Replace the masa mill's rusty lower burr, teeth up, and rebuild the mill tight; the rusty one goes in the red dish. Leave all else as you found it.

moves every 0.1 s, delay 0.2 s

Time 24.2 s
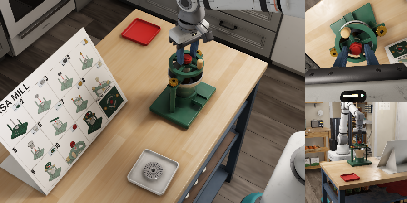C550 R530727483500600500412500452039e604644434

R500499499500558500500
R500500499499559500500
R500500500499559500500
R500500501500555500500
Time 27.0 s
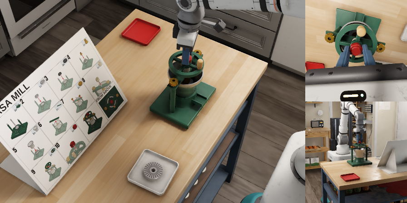C550 R530727483501600500482500402030e604644434

R498500500500442501500
R498500500500443501500
R498500500500443501500
R498500499500442501500
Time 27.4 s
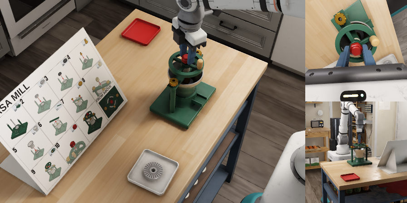C550 R530727483501600500560500420030e604644434

R499500499500442501500
R499500499500442501500
R499500499500442501500
R499500499500442501500
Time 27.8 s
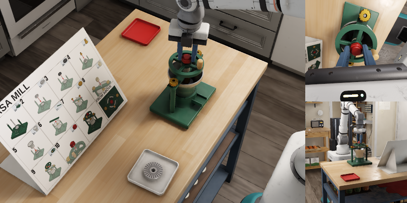C550 R530727483501600500599499488030e604644434

R499500499500445501500
R500500499500460501500
R500500499500476501510
R500500499500489500500
